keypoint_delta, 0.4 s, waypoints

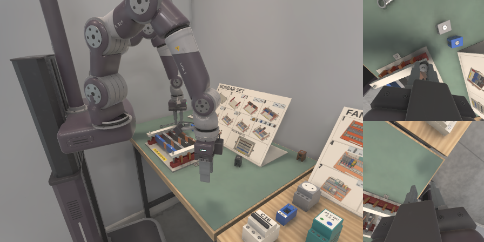R 55 374 488, 0 100 0, -31 0 -95, 36. L -38 415 1002, 0 100 0, 100 0 -9, 20. Base. Camera 1361, -2 38 92, 100 6 0

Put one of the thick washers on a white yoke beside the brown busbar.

R500500500 L499508498481499505522499502 B500500500
